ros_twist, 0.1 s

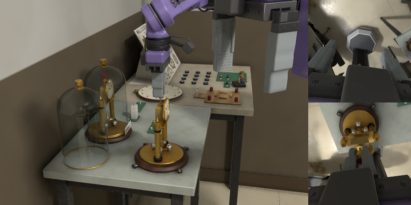R 426 -347 216, -1 0 -100, -63 -77 1, 14. L 531 125 414, 0 0 -100, 0 -100 0, 94. Base. Camera 836 473 551, -40 -84 -37, -90 44 -2

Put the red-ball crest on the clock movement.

right_twist: {linear: {x: 0.001, y: 0.001, z: -0.010}, angular: {x: 0.00, y: 0.00, z: 0.00}}
right_gripper: {position: 0.000}
left_twist: {linear: {x: 0.000, y: 0.000, z: 0.000}, angular: {x: 0.00, y: 0.00, z: 0.00}}
left_gripper: {position: 0.094}
cmd_vel: {linear: {x: 0.000, y: 0.000}, angular: {z: 0.00}}
